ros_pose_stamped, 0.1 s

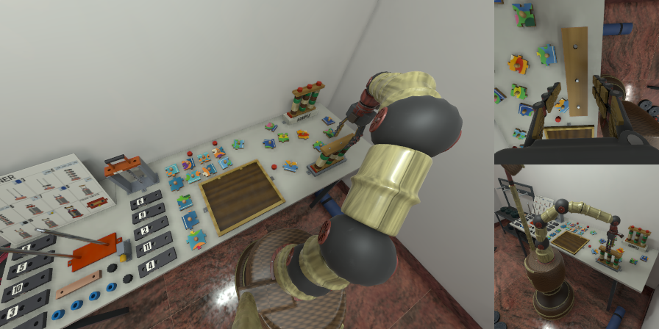R 521 -378 224, 0 0 -100, -95 -31 0, 70. Base. Head -9 56. Camera 47 175 828, 55 -9 -83, -16 -99 0
pose: {position: {x: 0.5209, y: -0.3783, z: 0.2236}, orientation: {x: 0.808, y: -0.589, z: -0.002, w: 0.001}}
gripper: {position: 0.0704}
base: {forward: 0.0000, left: 0.0000, turn_left: 0.000}
head: {pan: -0.159, tilt: 0.977}

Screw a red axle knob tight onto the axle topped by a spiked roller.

pose: {position: {x: 0.5247, y: -0.3409, z: 0.2541}, orientation: {x: 0.783, y: -0.622, z: -0.002, w: 0.001}}
gripper: {position: 0.0464}
